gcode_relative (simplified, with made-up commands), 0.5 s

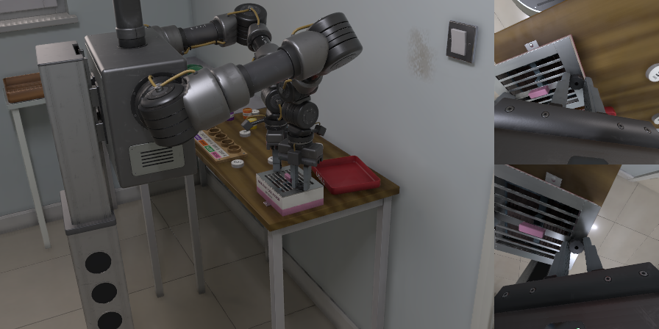R 444 -50 857, 0 0 -100, 63 -78 0, 24. L 432 91 858, -1 0 -100, 46 89 0, 24. Base. Camera -133 -1324 1592, 29 86 -43, 94 -34 -5

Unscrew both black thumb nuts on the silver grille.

T1 G91 G1 X-0.6 Y-0.8 Z-2.8 A-0.3 B0.6 C2.0 S20.7
T2 G91 G1 X-1.6 Y0.3 Z-2.8 A0.3 B0.1 C2.1 S20.5
